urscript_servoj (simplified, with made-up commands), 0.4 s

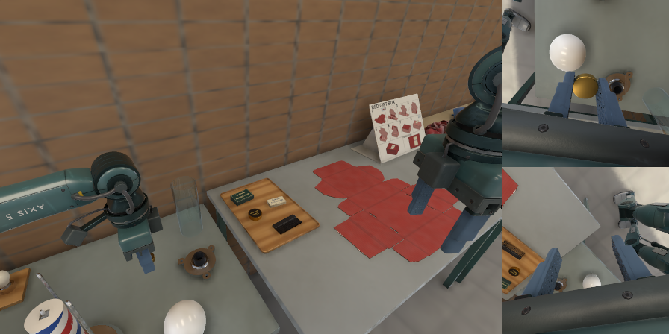R joints -2 140 5 125 -45 66 123, 330 -311 430, -1 0 -100, -100 9 1, 64. L joints 82 40 -86 102 -96 90 -8, 456 156 267, 0 0 -100, 94 34 0, 28. Torso joints 456. Base. Head -8 32. Camera 118 -12 686, 84 -12 -53, -14 -99 0
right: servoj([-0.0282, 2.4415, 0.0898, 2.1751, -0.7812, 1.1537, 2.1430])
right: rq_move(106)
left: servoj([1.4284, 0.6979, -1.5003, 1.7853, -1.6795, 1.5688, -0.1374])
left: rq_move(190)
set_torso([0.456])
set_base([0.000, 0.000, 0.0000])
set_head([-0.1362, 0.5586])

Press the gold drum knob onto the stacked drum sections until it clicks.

left: servoj([1.4863, 1.0450, -1.4186, 1.9767, -1.5735, 1.6577, -0.2765])
left: rq_move(209)
set_base([0.000, 0.000, -0.0001])
